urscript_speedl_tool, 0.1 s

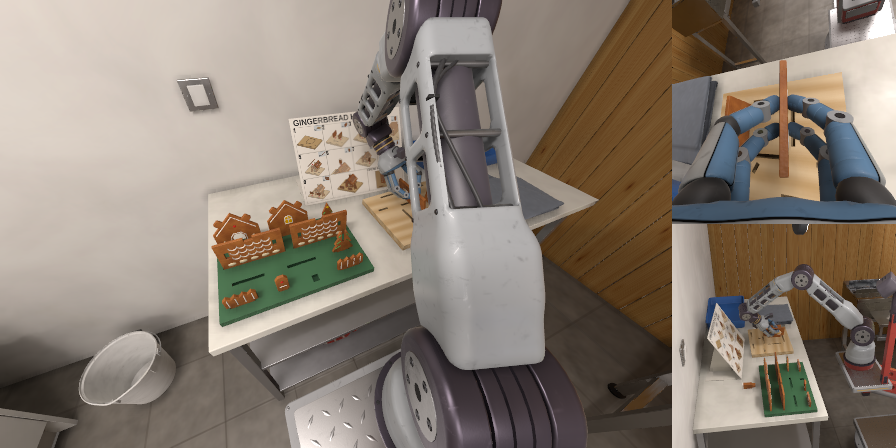R 231 407 563, 53 70 -47, -84 36 -41, 3, tips 18 -10 146, 18 10 146, -18 9 146, -18 -10 146. Base. Camera 531, 0 69 72, 100 0 0

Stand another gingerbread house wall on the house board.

speedl(in_tool([-0.058, 0.029, 0.072, -0.09, 0.07, 0.14]), a=5)
rq_move(255)
set_thumb([0.000, 0.000, 0.000])
set_index([0.000, 0.000, 0.000])
set_middle([0.000, 0.000, 0.000])
set_ring([0.000, 0.000, 0.000])
set_base([0.000, 0.000, 0.00])
